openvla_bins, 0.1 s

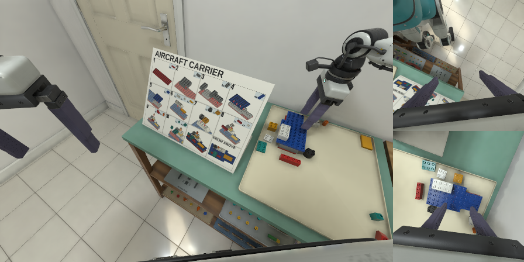R 406 -47 577, -1 64 77, 36 -71 60, 71. L -274 32 303, 0 64 77, -100 7 -6, 128. Base. Camera 498, 0 -64 -77

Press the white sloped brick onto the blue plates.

143 125 134 128 124 123 142 128 128 128 128 128 128 255 128 128 128
